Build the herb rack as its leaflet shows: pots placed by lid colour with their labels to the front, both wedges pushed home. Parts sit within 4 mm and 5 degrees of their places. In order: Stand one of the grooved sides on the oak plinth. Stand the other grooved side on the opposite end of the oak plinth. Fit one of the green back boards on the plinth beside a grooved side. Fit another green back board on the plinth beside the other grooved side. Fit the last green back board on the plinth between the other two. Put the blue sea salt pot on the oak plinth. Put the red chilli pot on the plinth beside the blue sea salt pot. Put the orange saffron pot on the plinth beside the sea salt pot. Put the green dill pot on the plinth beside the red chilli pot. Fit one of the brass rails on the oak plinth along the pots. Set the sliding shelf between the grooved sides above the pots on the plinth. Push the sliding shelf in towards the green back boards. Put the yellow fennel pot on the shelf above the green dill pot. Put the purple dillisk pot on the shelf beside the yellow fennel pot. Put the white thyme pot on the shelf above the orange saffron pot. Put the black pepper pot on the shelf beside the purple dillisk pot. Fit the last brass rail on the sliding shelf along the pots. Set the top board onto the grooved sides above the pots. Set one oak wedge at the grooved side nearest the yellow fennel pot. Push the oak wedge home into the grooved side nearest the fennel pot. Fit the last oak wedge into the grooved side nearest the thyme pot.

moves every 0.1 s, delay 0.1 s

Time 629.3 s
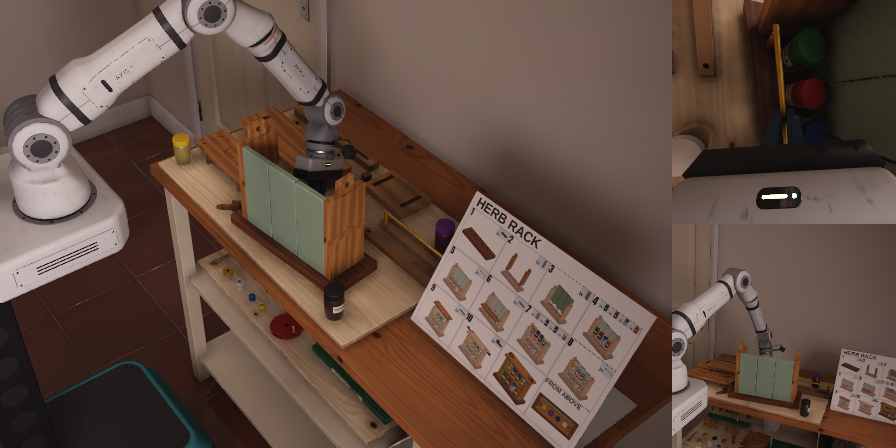C541 R487811616491587451435458437007e438689621

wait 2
R499502500
R499505500
R499506500
R499507500
R499508500
R499510500
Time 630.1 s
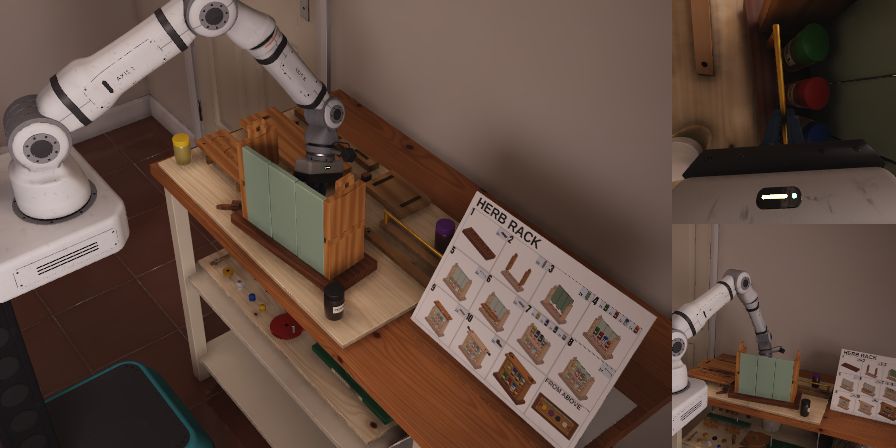C541 R487814616491587451435458437007e440692622

hold
hold
hold
R499501500500500500511
hold
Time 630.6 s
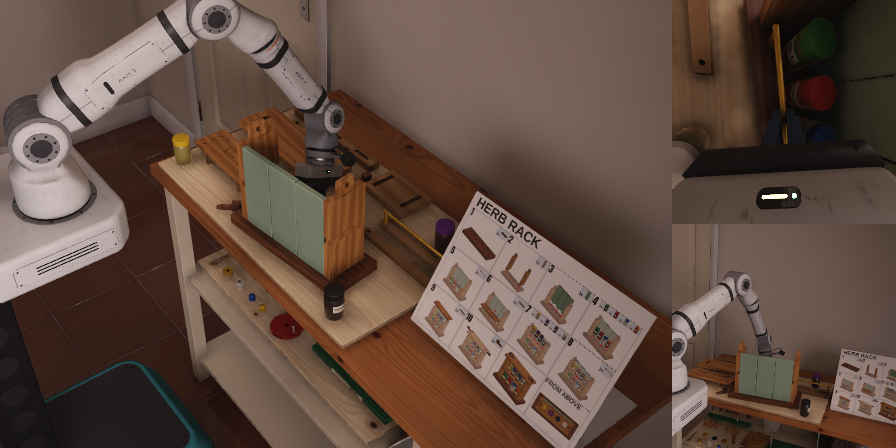C541 R487816616491587451435458437007e440693622

hold
hold
R501496503
R501489507501499500500
R499484515502493502500
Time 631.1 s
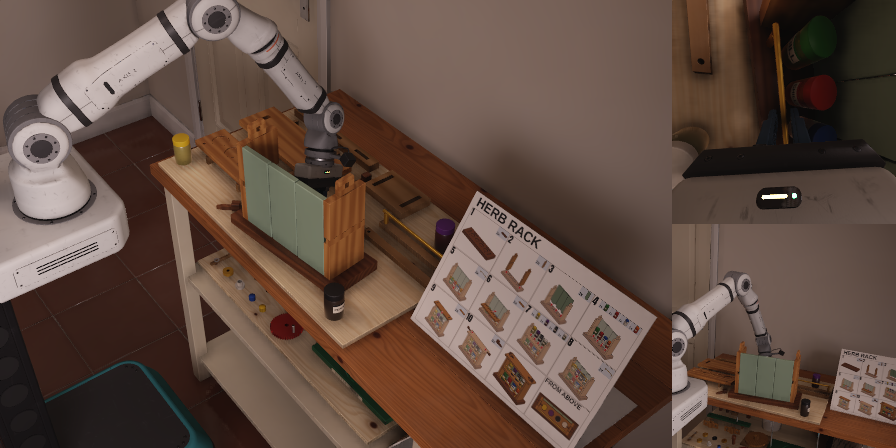C541 R487816617491587451436458436018e439692623

R494483525504484506500
R490487533505475509500
R487491537507468511500
R485494537508464513500
R484496535508463513500
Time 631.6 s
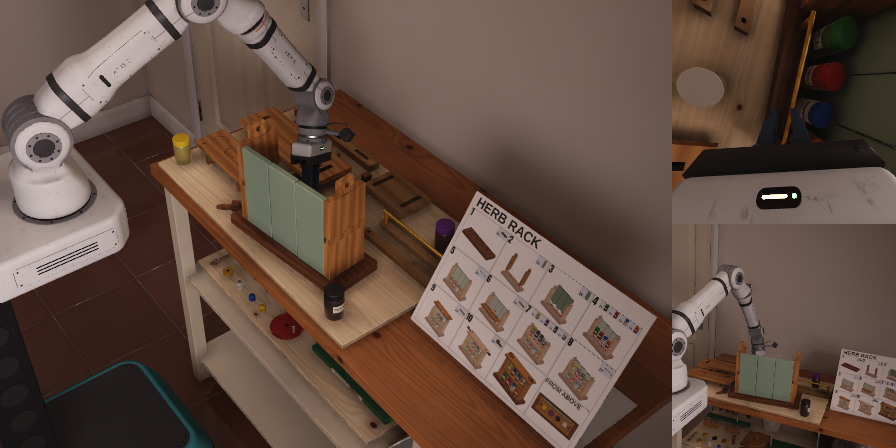C541 R483809632497590457473458413018e431685629

R484498533508464512500
R484498530509464512500
R483498528509463511500
R480499526508463511500
R477499526507463510540
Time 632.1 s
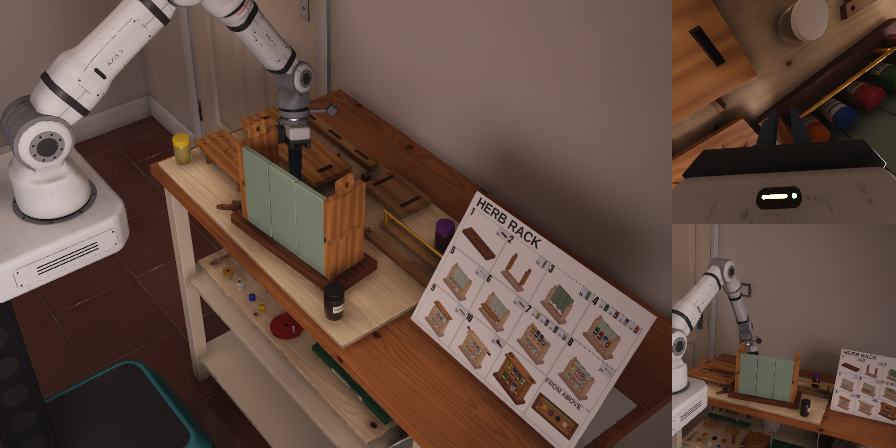C541 R474808648502595470542472414018e424679634

R476499526507462509540
R475498525507462509540
R473498524507462509540
R473499524507462507540
R473499523506461506540
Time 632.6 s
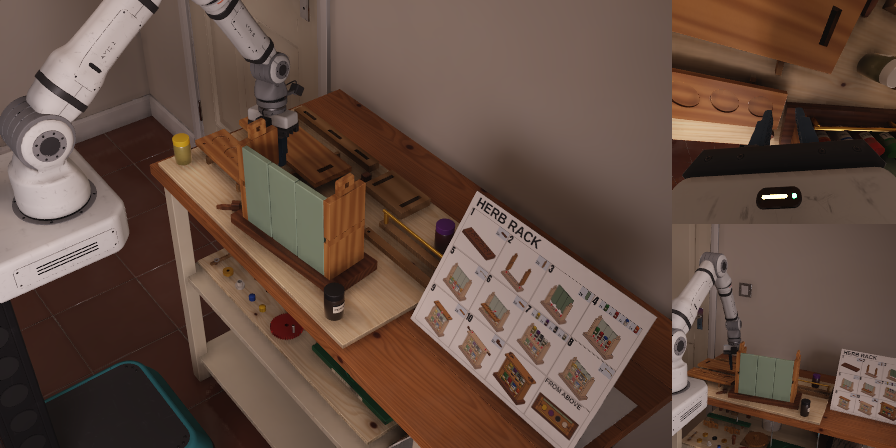C541 R460807661501599483591492460041e417674637

R473499523506461505540
R473499523506461505540
R473500522506462504535
R474501521506463503500
R477504519506466502500
